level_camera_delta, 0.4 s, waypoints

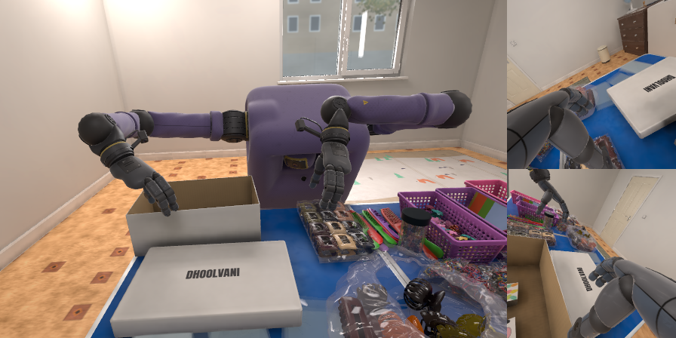R -214 257 510, 23 97 10, 70 -9 -70, 74, tips 17 -5 106, 26 85 107, 7 85 107. L 141 256 532, -26 96 -2, -10 0 100, 83, tips 17 11 104, 26 -92 107, 7 -92 107. Camera 409, -1 34 94, 100 4 0

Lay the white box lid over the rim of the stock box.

R470513461506534494506t500497500i500503500m500503500 L482537463499498508500
